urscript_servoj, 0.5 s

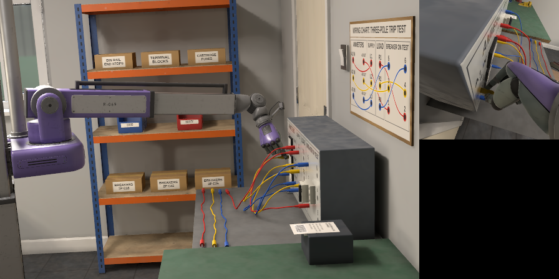R joints -2 84 297 -36 -79 134, 883 -89 933, 48 -5 -88, -42 -89 -18, 0, tips 9 39 121, 16 59 122, 7 32 70, -8 29 64, -18 31 57. Torso joints 697. Base. Camera -71 -1974 1391, 32 93 -18, 94 -34 -5
servoj([-0.0332, 1.4742, 0.297, -0.6317, -1.3829, 2.3309])
rq_move(255)
set_thumb([0.009, 0.039, 0.121])
set_index([0.016, 0.059, 0.122])
set_middle([0.007, 0.032, 0.070])
set_ring([-0.008, 0.029, 0.064])
set_little([-0.018, 0.031, 0.057])
set_torso([0.697])
set_base([0.000, 0.000, 0.0000])

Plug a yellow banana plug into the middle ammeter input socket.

servoj([-0.0351, 1.4714, 0.290, -0.6331, -1.3748, 2.3321])
set_thumb([0.019, 0.068, 0.105])
set_index([0.023, 0.029, 0.108])
set_ring([-0.009, 0.029, 0.063])
set_little([-0.017, 0.031, 0.057])
